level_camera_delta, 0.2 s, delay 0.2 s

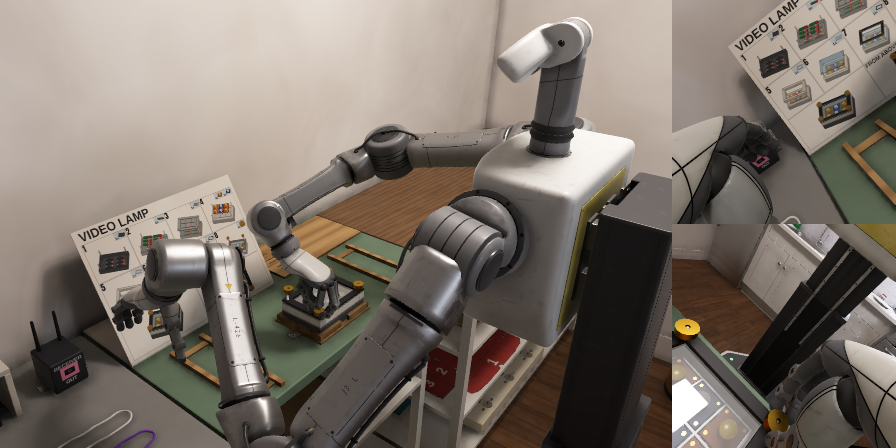R -33 753 1083, 2 100 0, 90 -2 -44, 15, tips 16 34 134, 26 67 135, 6 65 135, -11 46 60. L -313 668 865, 0 100 0, 78 0 -63, 104, tips 7 24 126, 25 -126 126, 7 -126 127, -11 -127 123. Base. Camera 830, 0 45 89, 100 -1 0

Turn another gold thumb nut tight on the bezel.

R500500503500613501485t501514495i499492498m500495498r500499500 L500500500t500499500m500501500r500500500 B500500500
